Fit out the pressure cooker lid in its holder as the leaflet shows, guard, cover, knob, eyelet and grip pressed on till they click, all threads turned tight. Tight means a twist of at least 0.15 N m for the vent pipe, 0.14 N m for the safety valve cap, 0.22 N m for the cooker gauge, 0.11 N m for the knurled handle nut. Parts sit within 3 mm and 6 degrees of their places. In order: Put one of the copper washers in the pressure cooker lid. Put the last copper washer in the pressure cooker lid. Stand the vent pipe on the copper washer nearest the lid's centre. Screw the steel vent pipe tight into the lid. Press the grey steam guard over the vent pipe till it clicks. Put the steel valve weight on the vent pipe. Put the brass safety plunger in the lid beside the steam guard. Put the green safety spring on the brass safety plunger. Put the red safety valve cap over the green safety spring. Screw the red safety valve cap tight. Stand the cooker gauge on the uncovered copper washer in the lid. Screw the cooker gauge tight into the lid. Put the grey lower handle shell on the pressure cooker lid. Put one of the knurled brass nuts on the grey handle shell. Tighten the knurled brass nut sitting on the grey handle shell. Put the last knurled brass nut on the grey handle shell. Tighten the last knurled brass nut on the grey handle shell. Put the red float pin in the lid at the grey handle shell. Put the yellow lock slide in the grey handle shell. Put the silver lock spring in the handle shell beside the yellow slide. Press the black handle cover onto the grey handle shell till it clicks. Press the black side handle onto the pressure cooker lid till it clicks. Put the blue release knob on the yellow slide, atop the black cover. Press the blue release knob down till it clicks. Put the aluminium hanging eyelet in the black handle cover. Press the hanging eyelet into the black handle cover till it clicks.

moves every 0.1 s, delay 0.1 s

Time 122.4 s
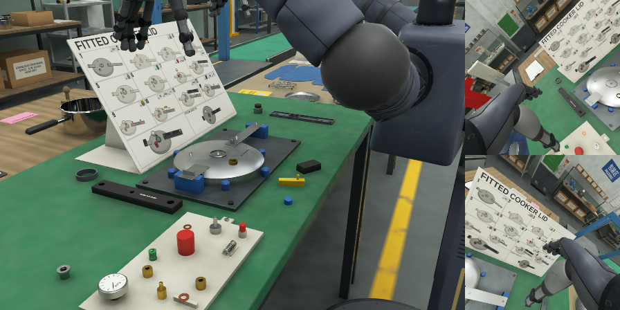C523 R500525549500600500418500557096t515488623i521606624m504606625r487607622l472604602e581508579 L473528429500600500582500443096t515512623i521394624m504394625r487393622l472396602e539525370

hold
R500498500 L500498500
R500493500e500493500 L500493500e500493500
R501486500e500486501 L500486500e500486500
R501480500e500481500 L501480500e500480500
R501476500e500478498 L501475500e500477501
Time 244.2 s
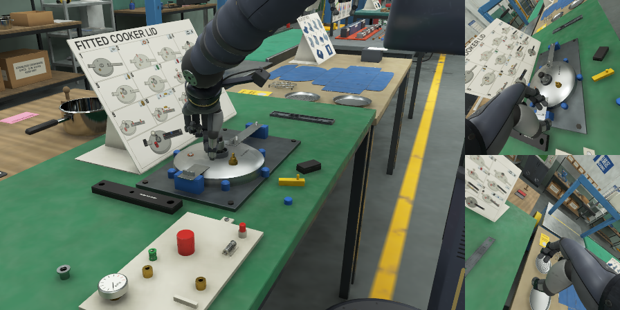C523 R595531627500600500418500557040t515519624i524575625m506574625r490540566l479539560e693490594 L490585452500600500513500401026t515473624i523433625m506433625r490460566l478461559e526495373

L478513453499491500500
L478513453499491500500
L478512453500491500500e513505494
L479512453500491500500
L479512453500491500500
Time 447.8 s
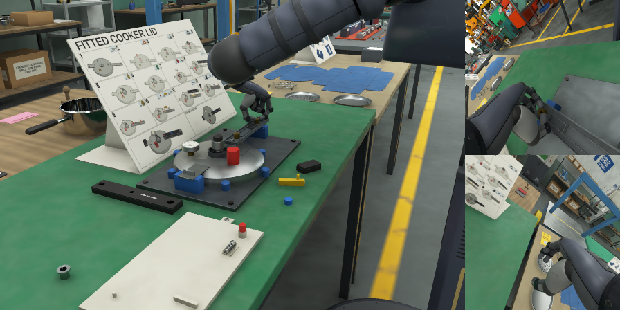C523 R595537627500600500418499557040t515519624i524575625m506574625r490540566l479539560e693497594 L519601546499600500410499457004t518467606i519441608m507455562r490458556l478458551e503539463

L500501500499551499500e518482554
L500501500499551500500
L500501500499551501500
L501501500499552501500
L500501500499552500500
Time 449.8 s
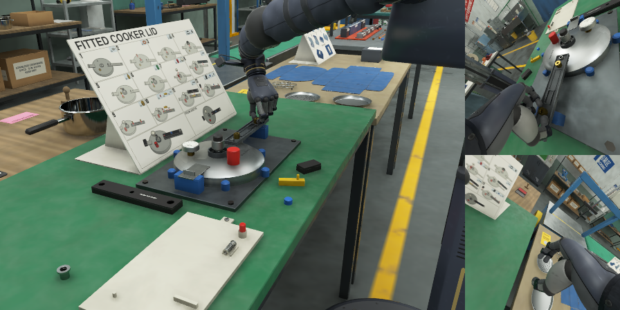C523 R595537627500600500418500557040t515519624i524575625m506574625r490540566l479539560e693497594 L519602546500600500462500593011t518471607i518435608m507456569r490460562l479460555e520529498

L498499500500449500500r500500502
L499500500501449500500r500500502
L499500500501449500500r500500502l500500502e473512457
L499500499500449500500r500500502
L499499500500449500500
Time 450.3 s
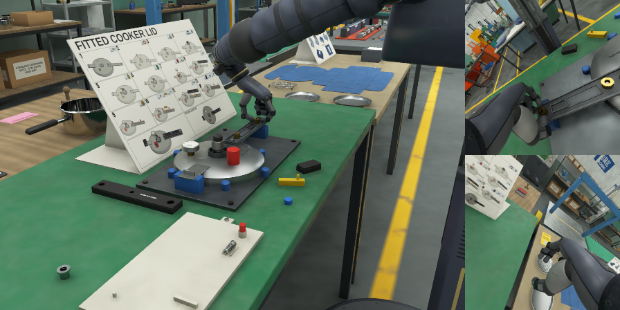C523 R595537627500600500418500557040t515519624i524575625m506574625r490540566l479539560e693497594 L519602547499600500402499521010t517471607i518435608m507456574r490460565l478460558e510535482

L499499500501449500500
L499500499501450500500l501501501e486508449
L499500499501452500500
L500500499501455500500
L501499499502457500500e499507467
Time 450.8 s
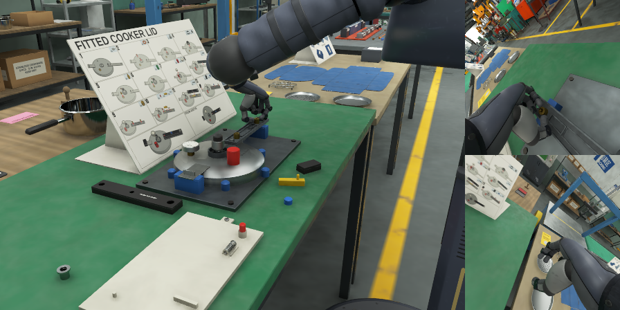C523 R595537627500600500418500557040t515519624i524575625m506574625r490540566l479539560e693497594 L518602547499600498426498432010t517471607i518435608m507456574r490460566l479461560e502540456

L501499499501459500500
L501500499500459500500
L501500499500459501500e513521487
L500500499501458501500
L500500500501455501500
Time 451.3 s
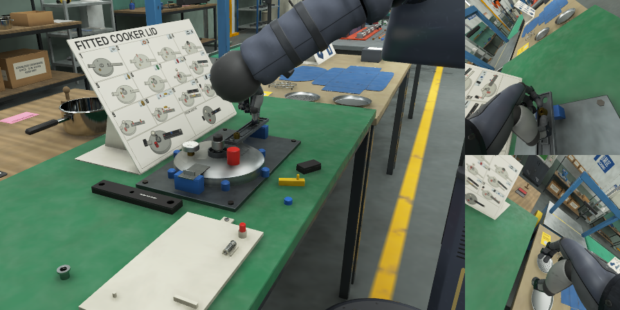C523 R595537627500600500418500557040t515519624i524575625m506574625r490540566l479539560e693497594 L518601546500600499490499401010t517471607i518435608m507456574r490460566l479461560e504546444

L500500500500451501500
L500500499500449501500
L501500499500449501500e532525529
L501500500499449500500
L501500500499448500500
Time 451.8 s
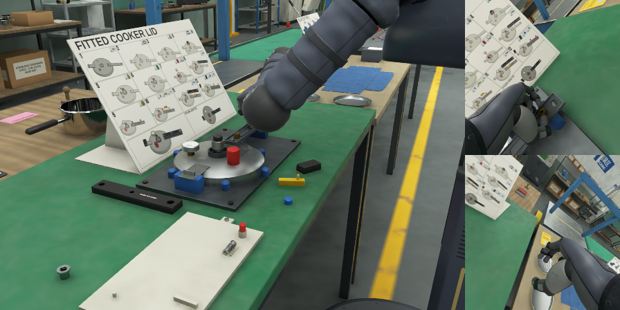C523 R595537627500600500418500557040t515519624i524575625m506574625r490540566l479539560e693497594 L518601546500600501578500438010t517471607i518435608m507456574r490460566l479461560e520562451

L502501499499449501500e536510543
L502501499498451501500t500498500i500503500
L502500499498466500500t500496500i500505500
L502500499499485500500t501500500i501506500
L500500499499495500500t500501500i501506500
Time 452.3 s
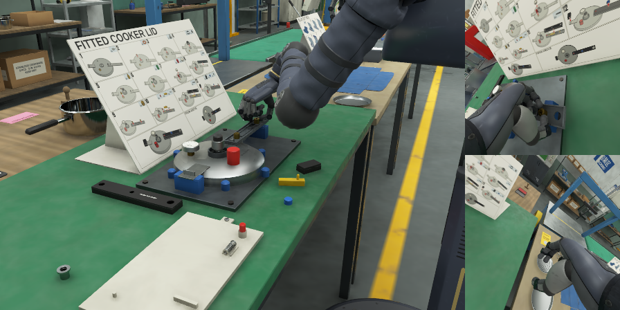C523 R595537627500600500418500557040t515519624i524575625m506574625r490540566l479539560e693497594 L518601546500600500598500520007t517469607i518437608m507456574r490460566l479461560e537567471

L500500499499498500500i500503500
Lt500498499i500503498r500500499l500500499
Lt501494497i501505496m500500497r500500497l500500498
L501500500500500500500t501491496i502507495l501500497
L501500500m500500497r500500497
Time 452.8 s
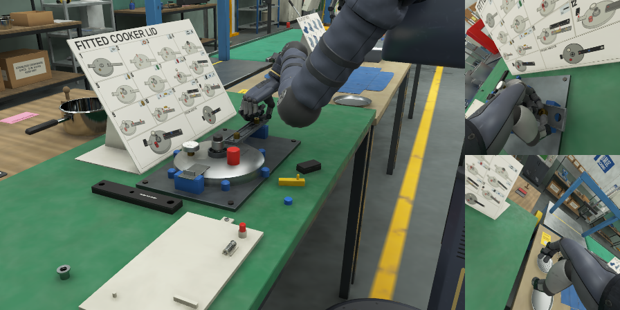C523 R595537627500600500418500557040t515519624i524575625m506574625r490540566l479539560e693497594 L518601546500600500597500525005t518469606i518442608m507456574r490460566l479461559e538567473

L500500500500501500500t500492497i501509496m500500497r500500497l501499497
L500500500500517500500i501509496m500500497r500500497
L499500500500538500500m500500497r500500497l500500498e472498469
L499500500500549500500m500500497r500500497l500500498
L499501500500551500500
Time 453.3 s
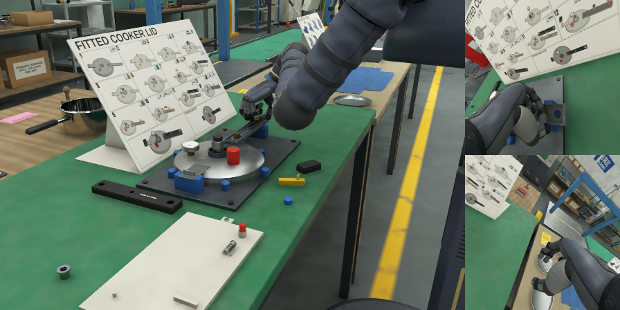C523 R595537627500600500418500557040t515519624i524575625m506574625r490540566l479539560e693497594 L518601546500600500600500497003t517467606i518441608m507456568r491460561l479461555e532567466

L499501500500551500500m500500497r500499497l500499498e465484462
L500501500500551499500
L500501500500551499500
L500501500500550499500m500499498r499499499l500499499e468470479
L500501500500548500500
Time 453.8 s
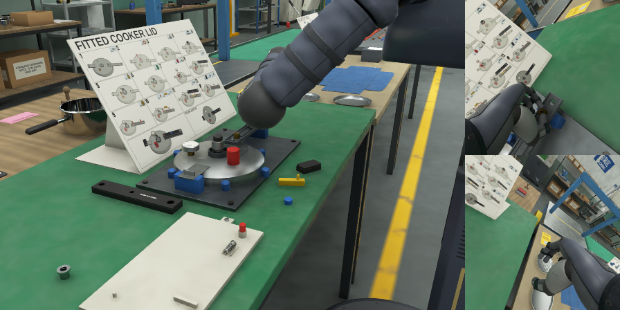C523 R595537627500600500418500557040t515519624i524575625m506574625r490540566l479539560e693497594 L518601546500600499553500415003t517467607i518441608m507456564r491459557l479460552e514557446

L500501500500546499500
L499501500500544499500t502492496r500498499l500499499
L499501500500541499500
L499501500500539499500e490480517
L499501500500540500500
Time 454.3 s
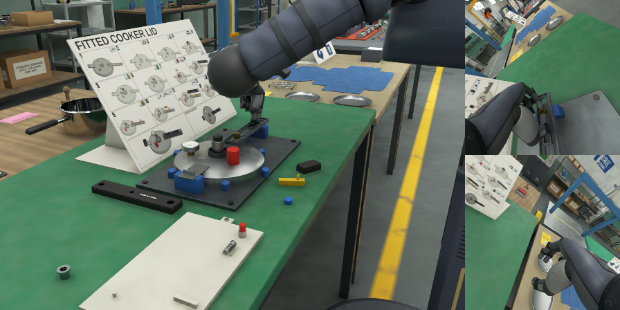C523 R595537627500600500418499557040t515519624i524575625m506574625r490540566l479539560e693497594 L519601546499600499470499405004t518467607i518441608m507455563r490457556l478458551e501541446

L499501500500542500500
L499501500500544499500
L499501500500548499500
L499501500500551500500
L500501500499551500500
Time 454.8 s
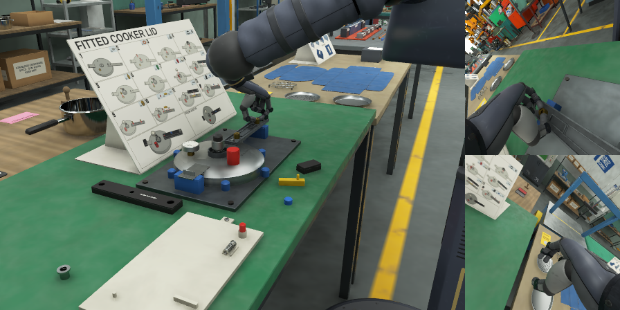C523 R595537627500600500418499557040t515519624i524575625m506574625r490540566l479539560e693497594 L519601547499600500410499457004t518467607i518441608m507455563r490457556l478458551e502538463

L500501500499551500500
L500501500499551500500e524485551
L500501500499551500500
L500501500499551500500
L500501500499551500500
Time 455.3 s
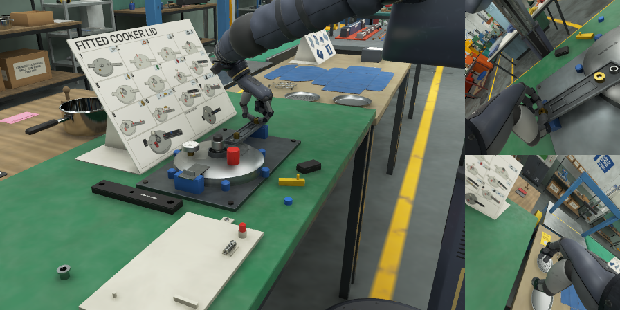C523 R595537627500600500418499557040t515519624i524575625m506574625r490540566l479539560e693497594 L519601546500600501414499551004t518467606i518441608m507455563r490457556l478458551e513531489

L500501500499552501500e517490522
L500501500499541501500
L500501500499520500500
L500501500499507500500t500496498i501505498
L500501501500503500500t499500500i500501500
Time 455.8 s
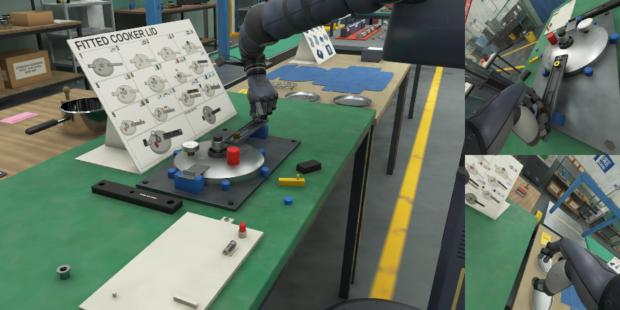C523 R595537627500600500418500557040t515519624i524575625m506574625r490540566l479539560e693497594 L519601546500600500472500596004t518467606i518441608m507455563r490457556l478458551e520528499

Lt500502500i500499500
Lt500503500i500497500
Lt500505502i499496500
L500500500t500503500
Lt500501500
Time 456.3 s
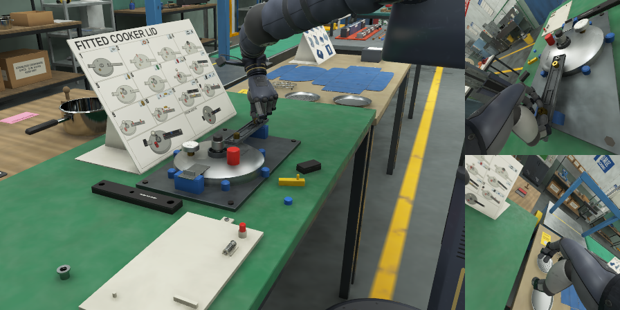C523 R595537627500600500418500557040t515519624i524575625m506574625r490540566l479539560e693497594 L519602546500600500475500597009t518470607i518438608m507455563r490457556l478458551e520528499

Li500498499m500501505r500502504l500502504
Li500499499m500501506r500501504l500501503
Lm500500506r500502507l501502506
Lm500500506r500500504l500501503
Lm500500505r500500503l500500503
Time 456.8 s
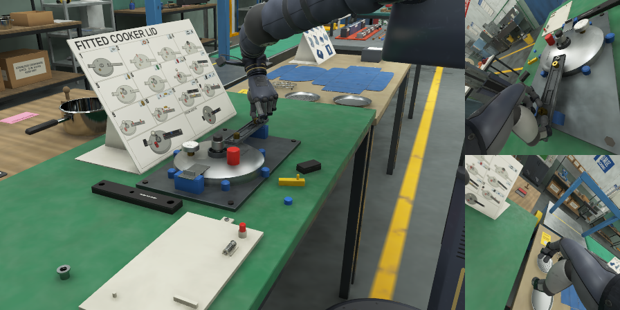C523 R595537627500600500418500557040t515519624i524575625m506574625r490540566l479539560e693497594 L519602546500600500475500597010t518471607i518435608m507456568r490458559l478459554e520528499

L500500499m500500504r500500502l500500502
L500500499500501500500r500500502
hold
L499499500500496500500r500500502l501500501
L499499500500478500500r500501501
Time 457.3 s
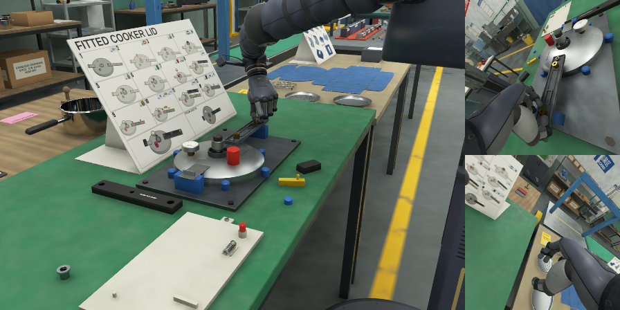C523 R595537627500600500418500557040t515519624i524575625m506574625r490540566l479539560e693497594 L519602546500600500476500597011t518471607i518435608m507456574r490459565l478460558e520528499

L500500500500459500500r500501501
L500501500500451500500
L499501500500450500500e480507475
L499500500500450500500
L499500500501449500500
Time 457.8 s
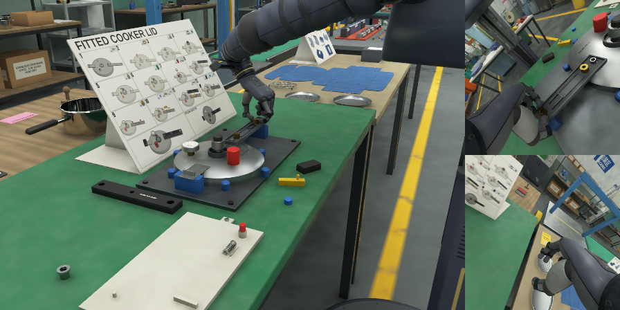C523 R595537627500600500418500557040t515519624i524575625m506574625r490540566l479539560e693497594 L519602546499600499418500557011t518471607i518435608m507456574r490460566l479460559e515531491

L499500500501449500500
L499499500501449500500e478510449
L499499500501449500500
L500500499501450500500
L500500499502452500500
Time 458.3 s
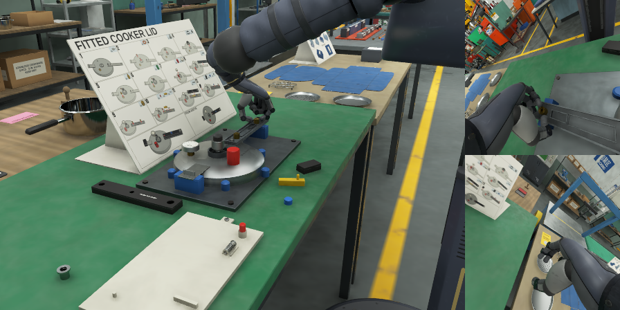C523 R595537627500600500418500557040t515519624i524575625m506574625r490540566l479539560e693496594 L518602547499600498407498464011t518471607i518435608m507456574r490460566l479460559e503537466

L500499500502455500500e491500462
L501500500501458500500e496503470
L501500499501461500500
L501500499501462500500
L502500499500462500500
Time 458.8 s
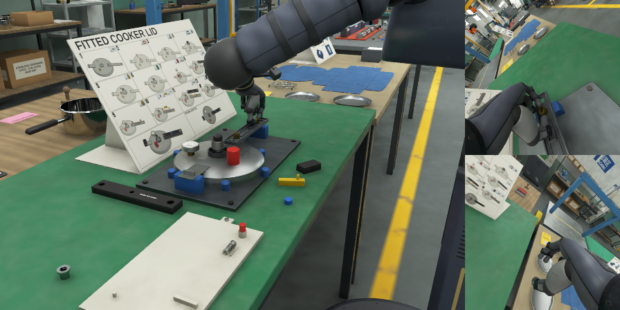C523 R595537627500600500418500557040t515519624i524575625m506574625r490540566l479539560e693497594 L518602546499600499466499406011t518471607i518435608m507456574r490460566l479460559e500540447

L501500499500460500500
L501500500501457501500
L501500500500453501500
L500500500500450500500
L500500500500449501500
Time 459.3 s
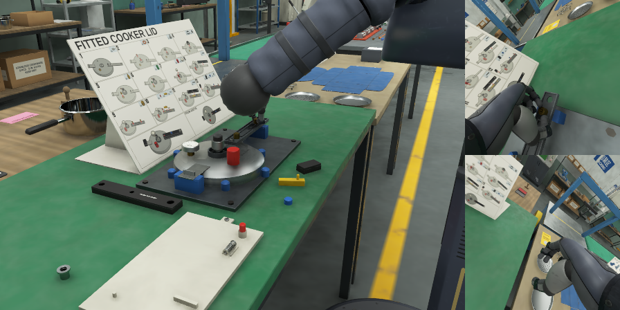C523 R595537627500600500418500557040t515519624i524575625m506574625r490540566l479539560e693497594 L518602546500600500543500410011t518471607i518435608m507456574r490460566l479460559e509553445

L501501500499449501500
L502501499499448501500e534518539
L502500499499448501500
L501500500499449500500
L502501499498461500500t499495499i500505500
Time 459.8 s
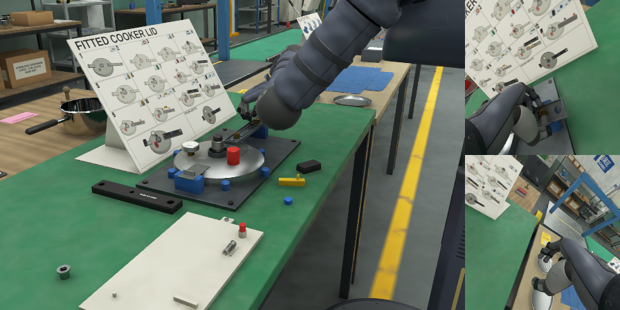C523 R595537627500600500418500557040t515519624i524575625m506574625r490540566l479539560e693497594 L518601546500600501597500477011t518471607i518435608m507456574r490460566l479460559e527565463

L502501499498480500500t499499499
L501500499499493500500i501505500
L500500499499497500500i500505500
Lt500501500i500505500
Li500501500
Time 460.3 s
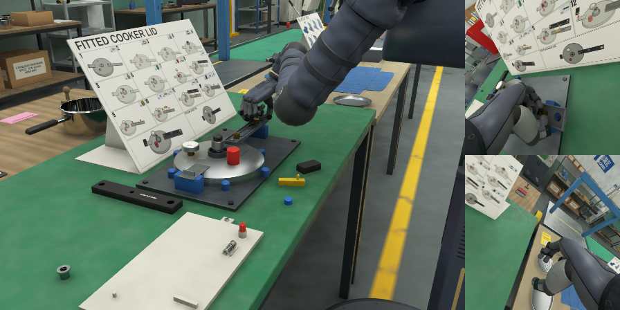C523 R595537627500600500418500557040t515519624i524575625m506574625r490540566l479539560e693497594 L518602546500600500597500525007t517470606i518441608m507456574r490460566l479460559e536566472

Lt501497499i501502498r500500499
Lt501493498i501505496m500500497r500500497l500500498
Lt501491497i502508496
Lt500494498i501506497m500500497r500500497l501500497
L500500500500504500500t500494497i501508496m500500497r500500497
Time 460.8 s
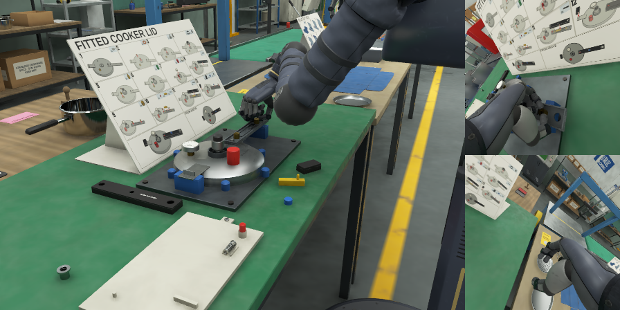C523 R595537627500600500418500557040t515519624i524575625m506574625r490540566l479539560e693497594 L518601546500600499597500525004t518468606i519442608m507456572r490460564l479460557e536566473

L500500500500522500500m500500497r500500497l501500498e483498482
L499501500500541500500t501494497m500500497r500500497l500500498
L499501500500549500500t501494497i502510495m500500497r500500497l500500498
L499501500500550499500t501493496m500500497l500500498e465487460
L499501500500551499500m500500497r500499498l500499498
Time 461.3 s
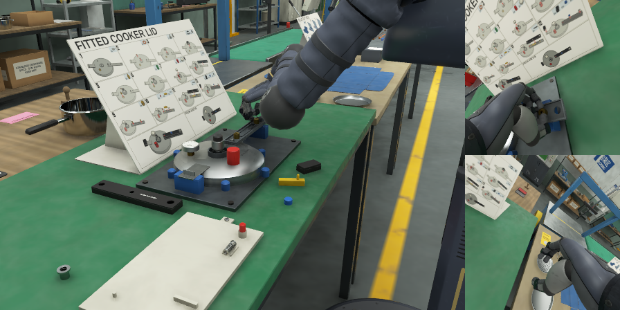C523 R595537627500600500418499557040t515519624i524575625m506574625r490540566l479539560e693497594 L518601546499600499596501474004t518467606i518441608m507456567r491460559l479460554e526564461

L499501500500551500500m500500497
L500501500500551500500e468473472
L500501500500550499500m500499498r499499499l500499499
L499501500500547499500
L499501500500544499500
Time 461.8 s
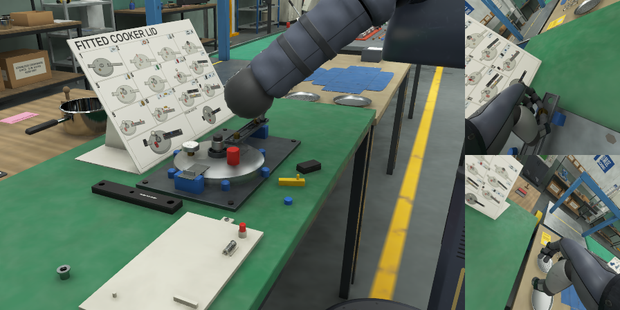C523 R595537627500600500418500557040t515519624i524575625m506574625r490540566l479539560e693497594 L518601546499600499533499405004t518467606i518441608m507456563r490459557l479459552e508551445

L499501500500541499500r500499499
L499501500500539499500e485474512
L499501500500538499500
L498501500500539499500
L499501500500541500500
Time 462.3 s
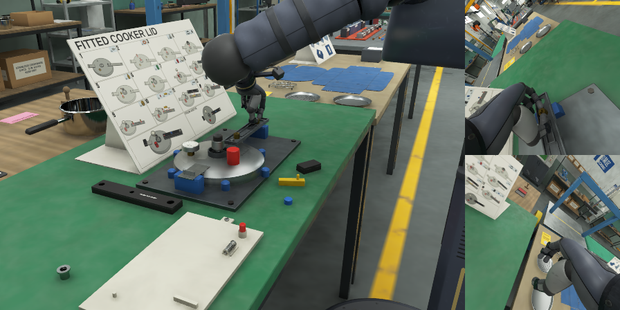C523 R595537627500600500418500557040t515519624i524575625m506574625r490540566l479539560e693497594 L518601546499600499456499410004t518467606i518441608m507455562r490458556l478458551e499537449

L499501500500544500500
L499501500500548499500
L500501500500551499500e514493549
L500501500499551500500
L500501500499551500500
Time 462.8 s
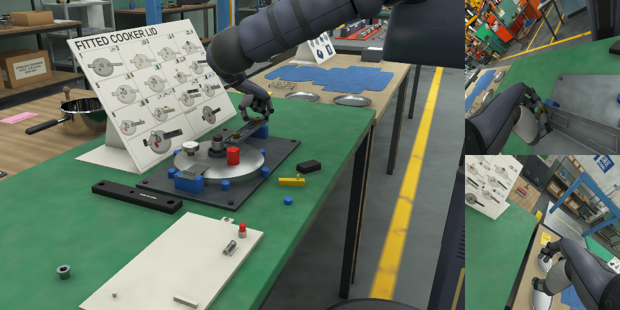C523 R595537627500600500418499557040t515519624i524575625m506574625r490540566l479539560e693497594 L519601547500600500403500476004t518467606i518441608m507455562r490458556l478458551e503535469

L500501500499551500500
L500501500499551500500
L500501499499551500500e526488539
L500501499499551501500
L499501500499551501500
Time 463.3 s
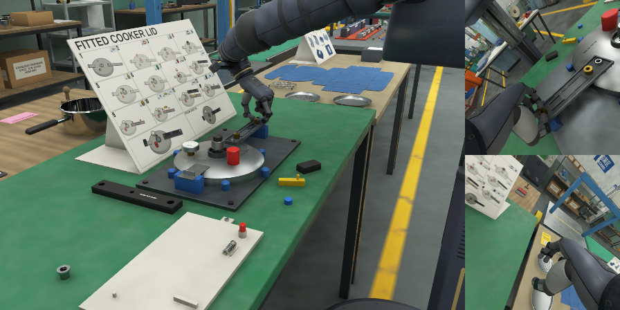C523 R595537627500600500418500557040t515519624i524575625m506574625r490540566l479539560e693497594 L519602546500600500425500567004t518467606i518441608m507455562r490458556l478458551e515530493

L499501500499540500500
L500501500500520500500
L500501500500507500500t500497498i501505497
L500501500500503500500t499500500i500501500
Lt500502500i500499500
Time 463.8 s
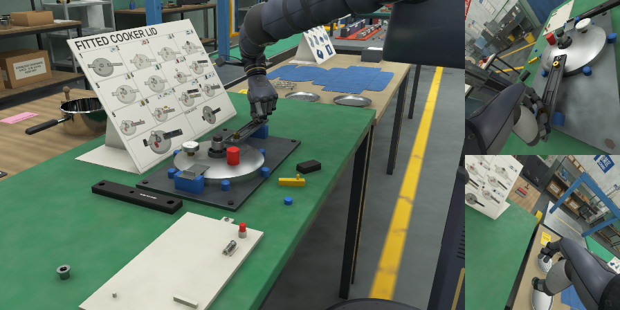C523 R595537627500600500418500557040t515519624i524575625m506574625r490540566l479539560e693497594 L519602546500600500474500596004t518467606i518441608m507455562r490458556l478458551e520527499

Lt500503500i500497500
Lt500505502i500496500
L500500500499501500500t500503500
Lt500501500i499497500m500501503r500501502l500501501
L500500500500500500500t500499499m500502507r500501504l501503503
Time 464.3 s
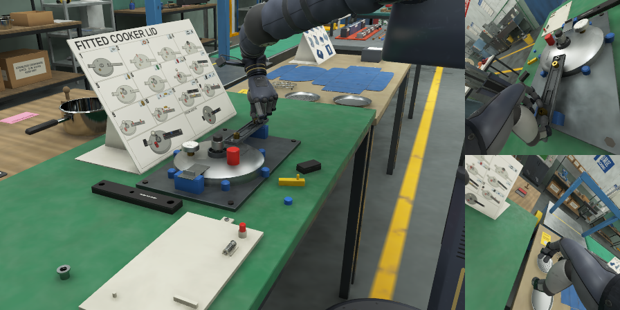C523 R595537627500600500418500557040t515519624i524575625m506574625r490540566l479539560e693497594 L519602546500600500475500597011t518472607i518437608m507455562r490458556l478458551e520528499

L500500500500488500500m500501508l500502505
L500500501500468500500m499501507r500501506e496501495
L499500500500454500500i500500499m499500505l500500502
L498500500501449501500r500500504l501500502
L499500500501449500500r500500502
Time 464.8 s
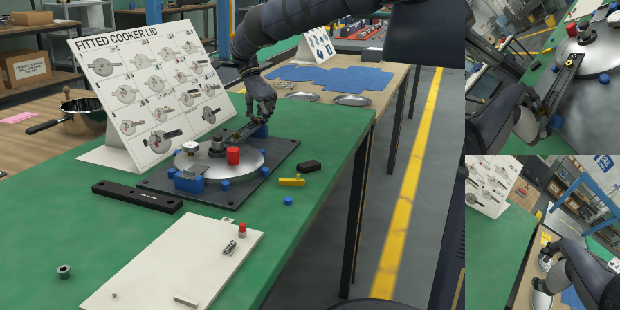C523 R595537627500600500418500557040t515519624i524575625m506574625r490540566l479539560e693497594 L519602546500600499438500579010t518471606i517435608m506457572r490460563l478461556e518529497

L499499500501449499500m500499501r500500502l500500502e473508461
L499500500500449500500l500500502
L499500500500449500500
L500500500501449500500
L499499499502449500500e482508447
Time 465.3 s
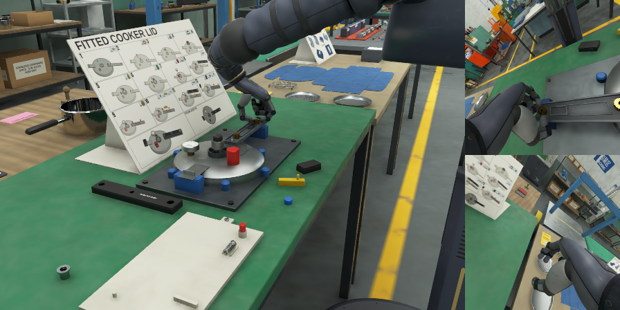C523 R595537627500600500418500557040t515519624i524575625m506574625r490540566l479539560e693497594 L518602547499600499400499493010t518471606i518435607m506456574r490460566l479461559e505534475

L499499499502451500500
L500500499501453500500
L500500499501456500500
L501500499501459500500e498503474
L501500499501462500500
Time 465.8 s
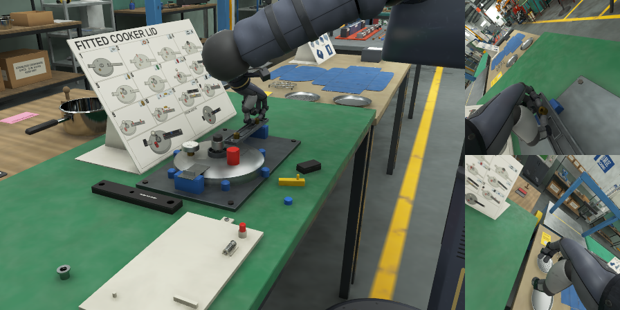C523 R595537627500600500418500557040t515519624i524575625m506574625r490540566l479539560e693497594 L518602546499600499445498416010t518471606i517435607m506456574r490460566l479461559e499536451

L501500500501462500500
L501500499500461500500
L500500500500459500500
L500500500501455500500
L500500500500451501500
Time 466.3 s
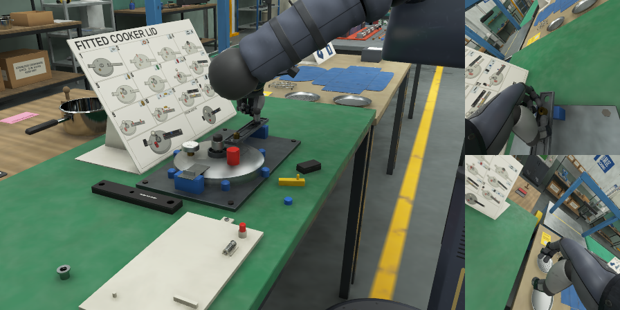C523 R595537627500600500418500557040t515519624i524575625m506574625r490540566l479539560e693497594 L518602546500600499517499401010t518471606i518435607m506456574r490460566l479461559e504545444

L500500500500449501500
L501500500500448501500e531527530
L501501499499448501500
L501500499499449500500
L501500499499449500500e534512542
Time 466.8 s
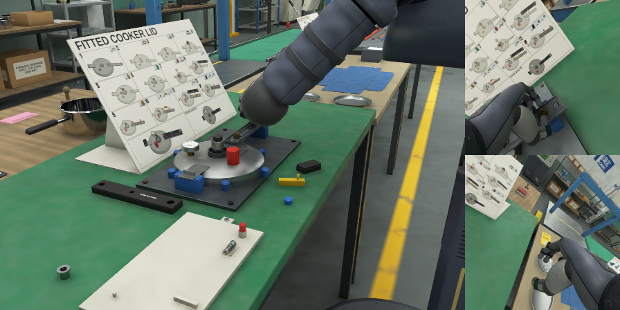C523 R595537627500600500418500557040t515519624i524575625m506574625r490540566l479539560e693497594 L518602546500600501591500458010t518471606i518435607m506456574r490460566l479461559e520561456

L502501499498452500500t500498500i500504500
L502501500498470500500t500499500
L501500500498488500500i501505500
L500500499499496500500t500501500i501505500
L500500499500498500500i501505500
